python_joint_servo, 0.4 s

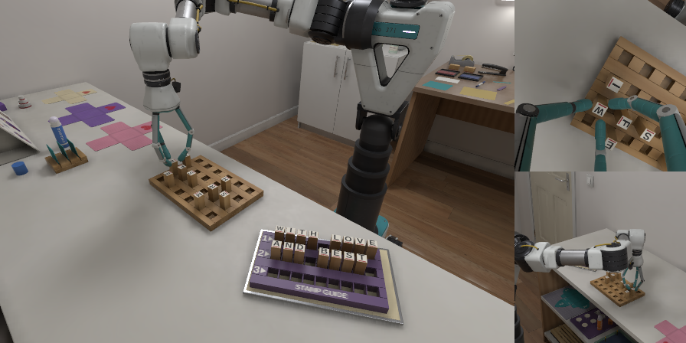R joints 123 64 -125 112 97 -77 -41, 554 -373 64, 0 0 -100, 10 100 0, 27, tips 0 -20 199, 17 10 200, -17 10 200. Torso joints 277. Base. Camera 950 221 477, -66 -51 -56, -61 79 0
arm.servo_j([2.146, 1.112, -2.176, 1.948, 1.695, -1.337, -0.715])
arm.gripper.move(0.027)
arm.move_thumb(0.000, -0.020, 0.199)
arm.move_index(0.017, 0.010, 0.200)
arm.move_middle(-0.017, 0.010, 0.200)
torso.move(0.277)
base.move(0.000, 0.000, 0.000)

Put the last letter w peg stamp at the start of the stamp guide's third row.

arm.servo_j([2.128, 1.113, -2.180, 1.950, 1.680, -1.320, -0.711])
arm.move_middle(-0.017, 0.010, 0.199)
